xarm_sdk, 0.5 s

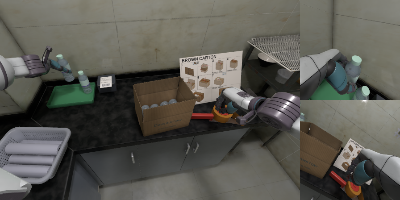R 666 -121 208, 24 13 -96, 83 48 27, 0, tips 20 52 152, 30 66 155, 5 65 154. L 666 763 212, 66 -14 -74, -22 -97 -2, 49, tips 21 -21 153, 30 -91 155, 6 -91 155. Base. Head 20 46. Camera 156 28 702, 65 24 -72, 35 -94 0
right.set_servo_cartesian([665.9, -120.8, 207.9, 164.2, 0.3, 119.9])
right.set_gripper_position(0)
right.move_thumb(20.2, 51.6, 152.5)
right.move_index(30.5, 65.6, 154.6)
right.move_middle(5.5, 65.3, 153.6)
left.set_servo_cartesian([665.5, 763.2, 211.6, -178.7, -42.3, -13.8])
left.set_gripper_position(353)
left.move_thumb(20.9, -21.4, 153.4)
left.move_index(30.0, -91.2, 154.7)
left.move_middle(5.6, -91.3, 154.5)
base.move(0.0, 0.0, 0.0)
head.move(20.5, 45.8)

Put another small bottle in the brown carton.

right.set_servo_cartesian([665.7, -120.9, 207.9, 164.2, 0.3, 119.9])
right.move_thumb(20.7, 53.6, 151.7)
right.move_index(30.1, 63.1, 153.8)
left.set_servo_cartesian([642.9, 687.8, 265.0, -172.4, -37.9, -33.9])
left.set_gripper_position(246)
left.move_thumb(22.5, -36.3, 151.3)
left.move_index(29.8, -81.2, 152.8)
left.move_middle(5.8, -86.2, 153.4)
base.move(0.1, 0.1, 0.0)
